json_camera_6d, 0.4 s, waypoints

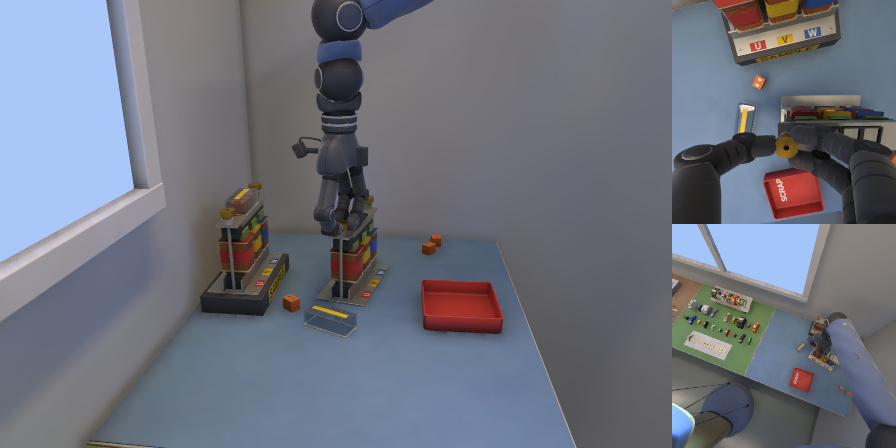R 8 11 948, 1 94 34, 40 -31 86, 12, tips 0 -19 158, 15 16 159, -15 16 159. Base. Camera 1322, -1 -94 -34
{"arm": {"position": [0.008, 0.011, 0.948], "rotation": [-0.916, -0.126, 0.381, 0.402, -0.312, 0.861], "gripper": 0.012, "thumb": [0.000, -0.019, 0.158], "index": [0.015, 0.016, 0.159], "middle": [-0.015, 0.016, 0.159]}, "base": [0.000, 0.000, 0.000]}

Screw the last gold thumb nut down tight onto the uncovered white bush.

{"arm": {"position": [0.006, 0.010, 0.950], "rotation": [-0.374, -0.305, 0.876, 0.927, -0.138, 0.348], "gripper": 0.000, "thumb": [0.000, 0.000, 0.147], "index": [0.015, 0.003, 0.152], "middle": [-0.015, 0.002, 0.151]}, "base": [0.000, 0.000, -0.001]}
